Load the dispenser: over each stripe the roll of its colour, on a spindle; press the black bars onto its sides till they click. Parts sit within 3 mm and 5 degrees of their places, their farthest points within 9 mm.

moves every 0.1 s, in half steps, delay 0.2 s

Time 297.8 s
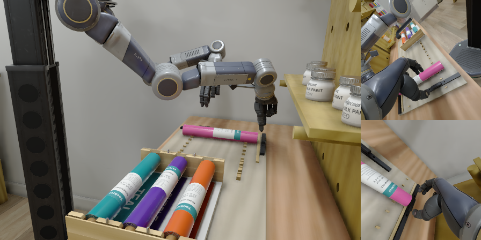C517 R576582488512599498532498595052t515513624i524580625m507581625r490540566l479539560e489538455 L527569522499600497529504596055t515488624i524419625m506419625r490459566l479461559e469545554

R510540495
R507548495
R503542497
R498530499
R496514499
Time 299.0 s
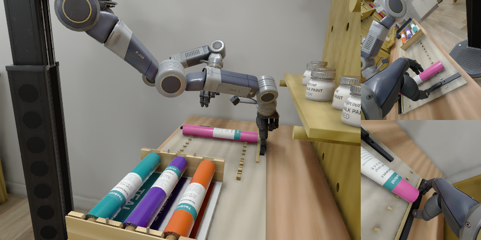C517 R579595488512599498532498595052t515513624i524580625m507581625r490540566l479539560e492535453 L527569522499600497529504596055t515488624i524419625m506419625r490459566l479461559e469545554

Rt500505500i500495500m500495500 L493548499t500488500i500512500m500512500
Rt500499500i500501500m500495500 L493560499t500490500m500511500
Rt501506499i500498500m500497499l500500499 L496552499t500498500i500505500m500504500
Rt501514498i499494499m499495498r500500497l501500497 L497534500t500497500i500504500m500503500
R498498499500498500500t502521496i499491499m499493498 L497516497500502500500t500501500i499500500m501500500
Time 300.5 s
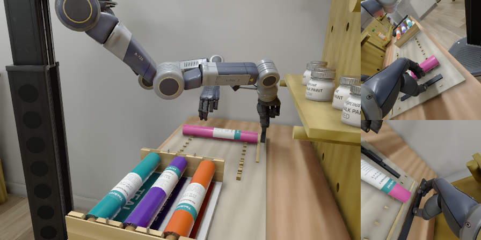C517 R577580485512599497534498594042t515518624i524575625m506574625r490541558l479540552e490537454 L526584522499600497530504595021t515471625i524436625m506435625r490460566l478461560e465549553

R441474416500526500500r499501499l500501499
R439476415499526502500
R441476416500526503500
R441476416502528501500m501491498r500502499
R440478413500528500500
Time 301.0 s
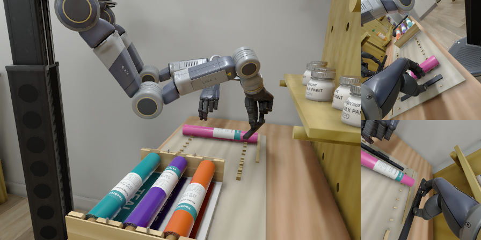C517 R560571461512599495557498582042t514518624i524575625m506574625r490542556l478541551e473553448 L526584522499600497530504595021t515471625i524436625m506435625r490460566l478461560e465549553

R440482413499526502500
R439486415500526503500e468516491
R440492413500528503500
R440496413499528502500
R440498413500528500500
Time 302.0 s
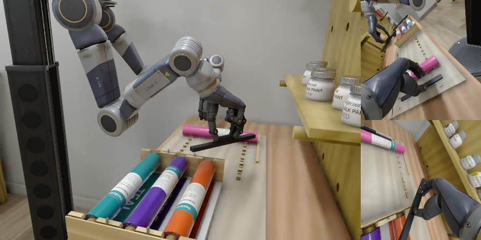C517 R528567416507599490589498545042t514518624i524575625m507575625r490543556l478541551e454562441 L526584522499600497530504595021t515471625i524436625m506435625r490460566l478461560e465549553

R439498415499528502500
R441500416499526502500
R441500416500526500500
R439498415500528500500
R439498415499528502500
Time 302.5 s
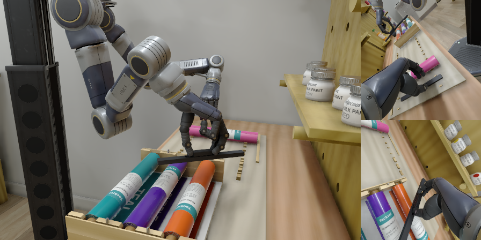C517 R510567389504599489598498518042t514518624i524575625m507575625r490543556l478541551e451563437 L526584522499600497530504595021t515471625i524436625m506435625r490460566l478461560e465549553

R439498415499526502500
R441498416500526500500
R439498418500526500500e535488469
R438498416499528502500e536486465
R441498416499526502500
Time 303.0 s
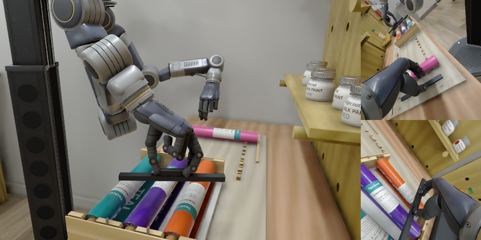C517 R494567368501599488600498494042t514518624i524575625m507575625r490543556l478541551e456562432 L526584522499600497530504595021t515471625i524436625m506435625r490460566l478461560e465549553

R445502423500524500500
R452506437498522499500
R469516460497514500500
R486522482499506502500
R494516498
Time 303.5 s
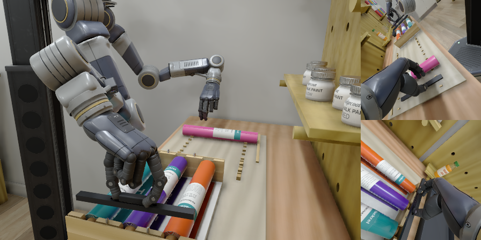C517 R480568347499599488596498472042t514518624i524575625m507575625r490543556l478541551e463558420 L526584522499600497530504595021t515471625i524436625m506435625r490460566l478461560e465549553

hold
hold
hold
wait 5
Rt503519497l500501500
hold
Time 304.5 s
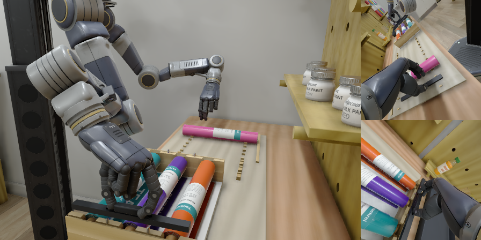C517 R479571346498599488596498471042t514518624i524575625m507575625r490543556l478541551e462558421 L526584522499600497530504595021t515471625i524436625m506435625r490460566l478461560e465549553

hold
R495502503501502498500 L510498498
R493504505504504498500 L522498493496498502500
R495506503 L539498486490498502500
R496510502503502500500 L550498483490500502500
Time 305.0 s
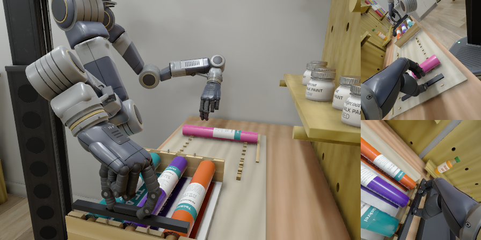C517 R478571346498599489595498469042t516518625i524575625m507574625r490543556l478542551e462558421 L528584521498600496530504595021t515471625i524436625m506435625r490460566l478461560e466548553

R497510500 L543498484492500501500
R499510502 L528498490
R497508503 L512498495497500500500
R496510502t501519496m500492498
hold
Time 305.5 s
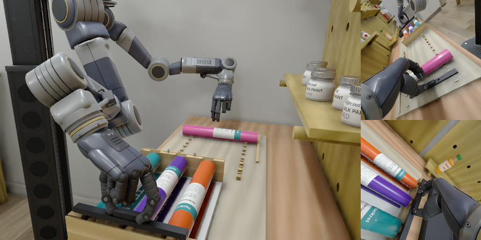C517 R478574347498600490595499468042t515518625i524575625m507574625r490543556l478542551e461559422 L539584517496599489529512595021t515471625i524436625m506435625r490460566l478461560e477538551

hold
hold
R496502499
R496494499
R497490500500498497500
R499486502500496497500
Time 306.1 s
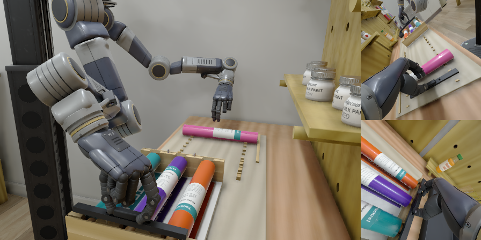C517 R478574347498600491595499468042t515518624i524575625m507575625r490543556l478542551e461559422 L539584517496599489529512595021t515471625i524436625m506435625r490460566l478461560e477538551

R499488502
R497494500498498499500
hold
hold
R499498502
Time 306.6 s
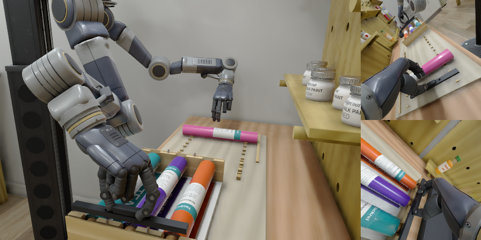C517 R478572346499600490595498470042t515518624i524575625m507575625r490543556l478542551e462558420 L539584517496599489529512595021t515471625i524436625m506435625r490460566l478461560e477538551

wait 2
R499502502502502501500
R499506502
R499506502
R499506502
R497506503499500502500
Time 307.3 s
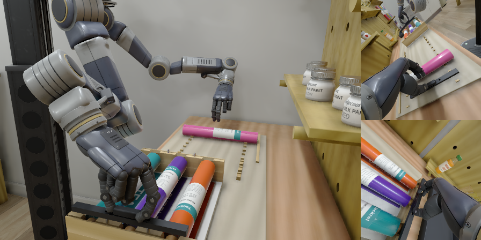C517 R478573346498600491595499470042t515518624i524575625m507575625r490543556l478542551e461559421 L539584517496599489529512595021t515471625i524436625m506435625r490460566l478461560e477538551

R497506503
R499504502
R497504500
hold
hold
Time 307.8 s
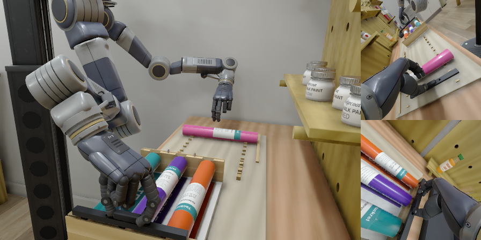C517 R478575346498600491595499470042t515518624i524575625m507575625r490543556l478542551e460559422 L539584517496599489529512595021t515471625i524436625m506435625r490460566l478461560e477538551

hold
R499506502 L497512500
R499514502 L497528500498498499500
R497518503 L497538500
R497524500 L497540500
R497524500 L498534499
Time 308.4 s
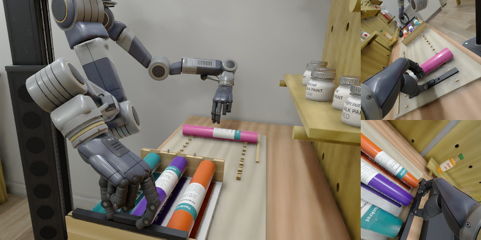C517 R478576346498599490595499469042t515518624i524575625m507574625r490543556l478542551e460560423 L539587517497599488529512595021t515471625i524436625m506435625r490460566l478461560e477538550

L500524497
L500510497
L500502497
hold
hold
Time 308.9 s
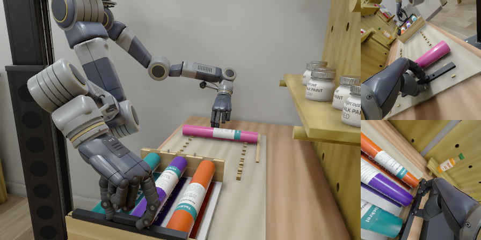C517 R478576347498599490595499469042t514518624i524574625m507575625r490543556l478542551e459560423 L539595517497599488529513595021t515471625i524436625m506435625r490460566l478461560e477538549

hold
hold
L498498496
L500496494
hold
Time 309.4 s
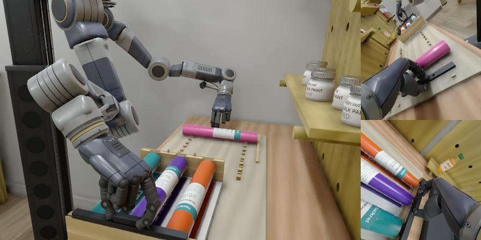C517 R478576347498599490595499469042t514518624i524574625m507575625r490543556l478542551e459560423 L539595517497599488528512595021t515471625i524436625m506435625r490460566l478461560e477538549

hold
hold
R497514500
R497506500
R497498500
R497490500
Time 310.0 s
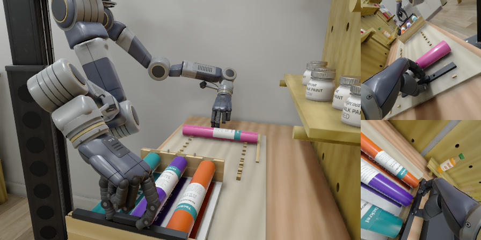C517 R478576346497600490595499469042t514518624i524574625m507575625r490543556l478542551e460560422 L539595517497599488528512595021t515471625i524436625m506435625r490460566l478461560e477538549

R496488502
hold
hold
R499494502t500514498i499493499m499493498 Lt500494500i500504500m500505500
R499498502t500505500i500497500m500497500 Lt500493500i500505500
R497498503t500499500i500501500m500501500 Lt500493500i500505500m500506500
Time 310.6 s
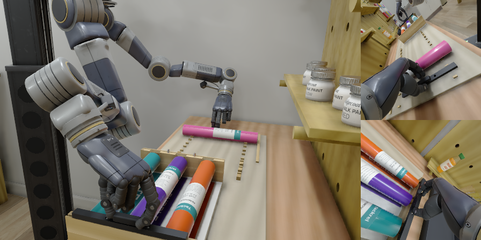C517 R478576346498600491595500470042t515518624i524575625m507575625r490543556l478542551e460560422 L539595516497599488528512595021t515471625i524436625m506435625r490460566l478461560e477538549

R497500503t500498500i500502500m501503500 Lt500493499i499505500m500506500
R499502502t500497500i500503500m500503500 Lt500497499i499501500m500501500
Rt500496500i500504500m500504500 Lt501487495i499505498m500505497r500499499l501500499
Rt500496500m500504500r500498504l501498503 Lt502477491i498510496m499509495r500500497l501500497
R499498502i499503500l501497504 Lt503471487i498514494m499513493
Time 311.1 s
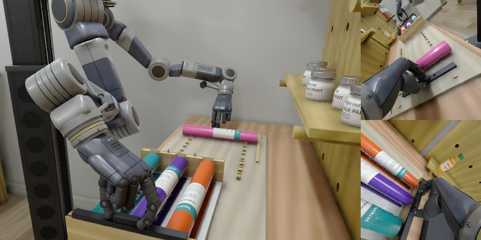C517 R478576346498600490595499470047t515515625i524577625m507577626r490543556l478542551e460560422 L539595516497599488529512595011t515466625i524441626m506441626r490460566l478461560e477538549

R496488502t500499500r500498507l500499504 Lr500500497l501500497
R496474502r500499504l500499502 L499496502m499514493r500500497l501500497
R493460496500500497500l500500502e523486480 L499482502
R487452491498500493500r500500502e525482471 L497464500r500500497l500500498
R473458482495498485500r500500502l501500502 L496438502r500499497l500500498
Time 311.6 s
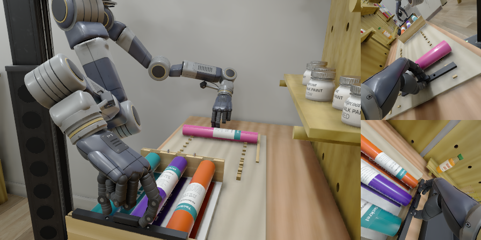C517 R478572346498600491595499470055t515512625i523581625m507581626r490541562l478540555e462558420 L539594516497599488529512595008t515464624i524441625m506441625r490460561l479461555e477538549

R458470472494498479500r500500502 L496414502
R451476468494498476500r500500502l500500502 L494404492i497513495r500499498l500499498
R452478466491498476500l500500502 L489408477
R464484474493498481500 L478434452
R478490486496498489500 L470464428r500499499l500499499
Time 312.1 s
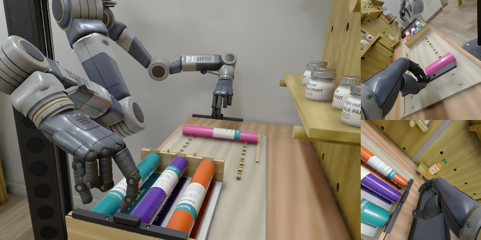C517 R470564340513598486594484471055t515512625i523581625m507581626r490541565l479539558e464554411 L539576516497599488528512595008t515464624i524441625m506441625r490459558l479460553e477538550

R488494495498500496500 L463484415
L463494409
L461500408r499499499l500499499
L460500406
L460500406
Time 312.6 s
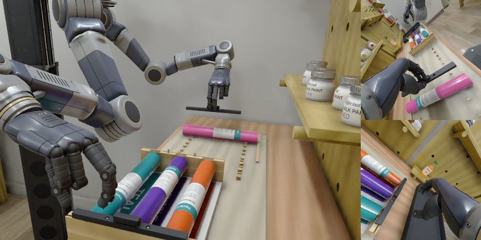C517 R465561336523596483592473473055t515512625i523581625m507581626r490541566l478539559e462553405 L530566493497599489529512595008t515463624i524441625m506441625r490458557l478459551e473544541

L461500408
L460500409
L460498409
L461498408e499496467
L461498408
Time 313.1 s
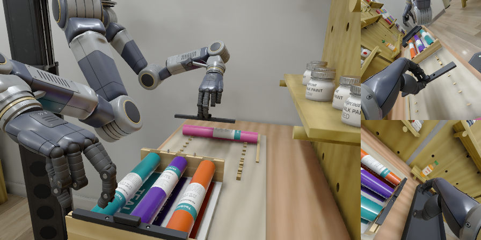C517 R465561336522596483593474473055t515512625i523581625m507581626r490541566l478539559e462553405 L520567469497599489529512595008t515463624i524441625m506441625r490458556l478458551e470546532

L461498408
L461498408
L461498408
L462500410
L463504417
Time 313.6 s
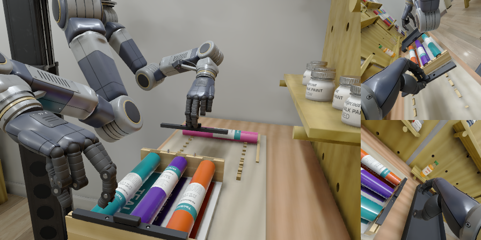C517 R465561336522596483593474473055t515512625i523581625m507581626r490541566l478539559e463553405 L509567443496599489529512595008t515463624i524441625m506441625r490458556l478458551e470544522

L468506430
L482516457
L490524484
R499498502 L496518499
hold
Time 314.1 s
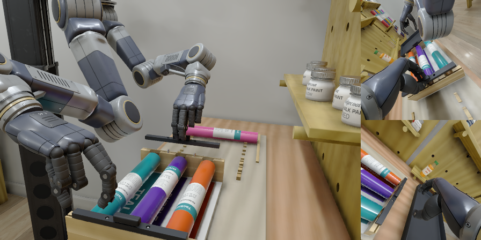C517 R465561336522596483593474473055t515512625i523581625m507581626r490541566l478539559e463553405 L501570421497599489529512595008t515463624i524441625m506441625r490458556l478458551e468540511

L499498502
hold
hold
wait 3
L496498505
L495498506
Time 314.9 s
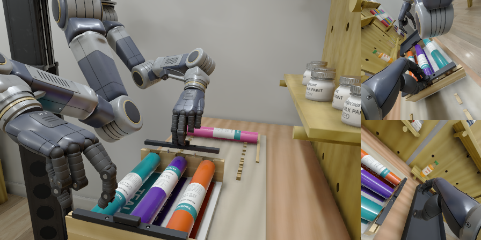C517 R465561336522596483593474473055t515512625i523581625m507581626r490541566l478539559e463553405 L501571421497599488529512595008t515463624i524441625m506441625r490458556l478458551e468540511

hold
hold
L502504504
L503508505
hold
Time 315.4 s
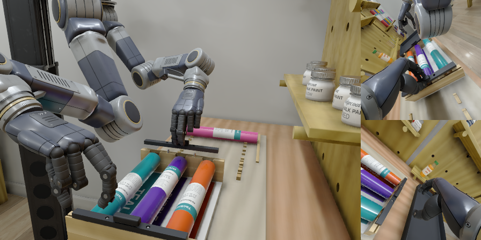C517 R465561336522596483593474473055t515512625i523581625m507581626r490541566l478539559e463553405 L501572422497599488529512595008t515463624i524441625m506441625r490458556l478458551e468541511

L497500503
hold
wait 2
L498500499t503474488i497514494r500499500
L498502499502502501500
L498504499
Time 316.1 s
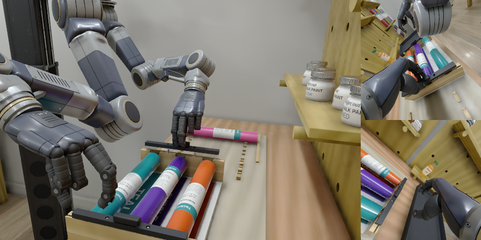C517 R465561336522596483593474473055t515512625i523581625m507581626r490541566l478539559e463553405 L501573422497599488529512595008t515463624i524441625m506441625r490458556l478458551e467541511

L499506502
L497506503
L497506503
L499504502
L499504502
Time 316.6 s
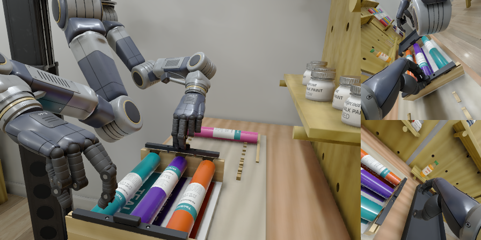C517 R465561336522596483593474473055t515512625i523581625m507581626r490541566l478539559e463553405 L501575422496599489529512595008t515464624i523441625m506441625r490457556l478458551e468541511

hold
hold
hold
L497506500
L497514500
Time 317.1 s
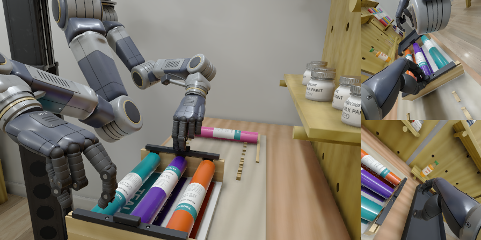C517 R465561336522596483593474473055t515512625i523581625m507581626r490541566l478539559e463553405 L501576422496599489529512595008t515464624i523441625m506441625r490457556l478458551e468541511

L497518503
L497524503
L497524503
L497522503503500500500t503472488i498513496m500512495
hold
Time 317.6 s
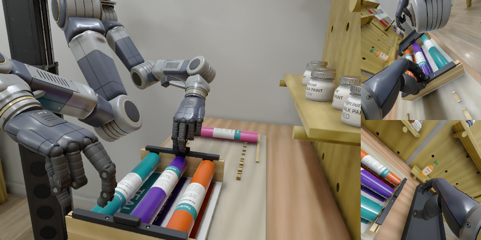C517 R465561336522596483592474473055t515512625i523581625m507581626r490541566l478539559e463553405 L501577422496599488529513595007t515464624i523442625m506442624r490457556l478458551e467541511

hold
L497514503
L497504503
L497496503
L497490503
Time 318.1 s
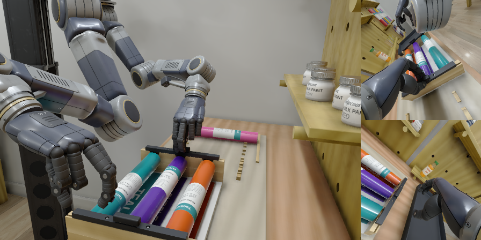C517 R465561336522596483593474473055t515512625i523581625m507581626r490541566l478539559e463553405 L502577422496599488529512595007t515464624i524441625m507441625r490457556l478458551e467541511

L497490503
L496490502
hold
Li498514494m498514493
Lt502479492i498511496m498510495
L497494503t501493498i499504499m500504499
L497498503t500501500i500499500m501499500
L497500503t500502500i500498500m501498500
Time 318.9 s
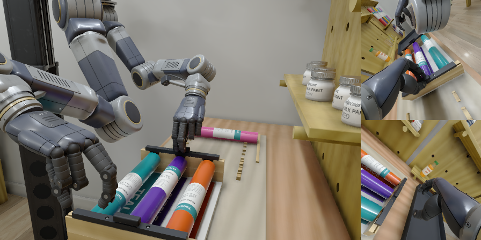C517 R466561336522596483593474473055t515512625i523581625m507581626r490541566l478539559e463553405 L501576422496599489529511595009t515464624i524441626m506441625r490457556l478458551e467541511

L497500503t500502500i500497500m500497500
L497488503t500503500i500496500m500496500
L497472503t500509500i500491500m500491500r500502504l501502504
L496446505i500493500m500493500r500501503l500501503
L492426512r500502507l501502505
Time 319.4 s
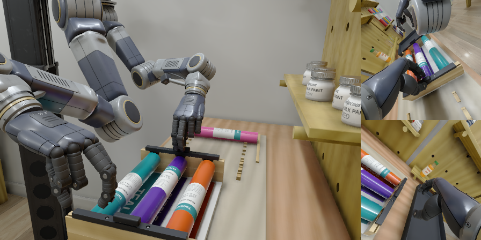C517 R465561336522596483593474473055t515512625i523581625m507581626r490541566l478539559e463553405 L501574422496599489529512595017t515468624i524436626m507436626r490457556l478458551e467541511

L481426531m499499500r500500504l500501503
L469440547r500500504
L470462543r500500502l500500502
L479478530r500500502
L490492515r500500502l501500502
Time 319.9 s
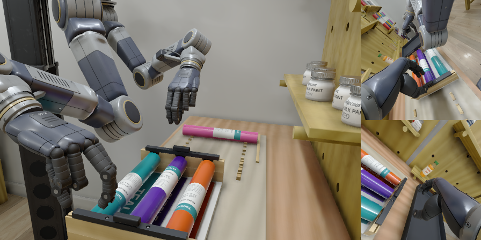C517 R465561336522596483593474473055t515512625i523581625m507581626r490541566l478539559e463553405 L496556430497599489529512595030t515475624i524430626m506430626r490459564l478461557e468542515

Ll501500502
Lr500501501
hold
hold
hold
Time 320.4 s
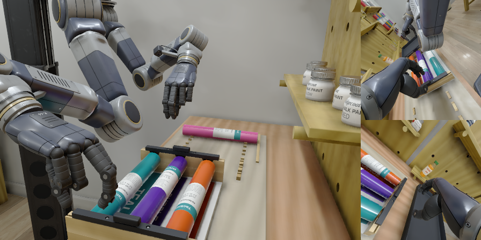C517 R466561336522596483593474473055t515512625i523581625m507581626r490541566l478539559e463553405 L495556432496599489529511595030t515476624i524430626m506430626r490459566l479461559e468543516

hold
hold
hold
hold
hold
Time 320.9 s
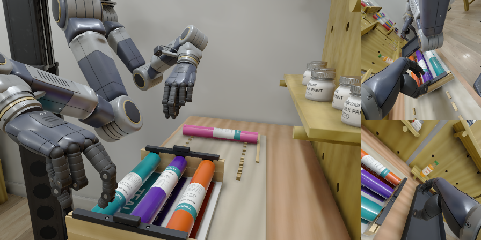C517 R465561336522596483593474473055t515512625i523581625m507581626r490541566l478539559e463553405 L495556432496599489529511595030t515476624i524430626m506430626r490460566l479461559e468543516

hold
hold
hold
hold
hold
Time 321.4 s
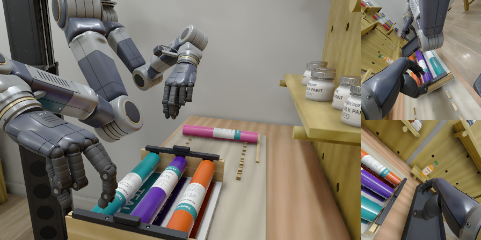C517 R465561336522596483593474473055t515512625i523581625m507581626r490541566l478539559e463553405 L495556432496599489529511595030t515476624i524430626m506430626r490460566l479461559e468543516

done
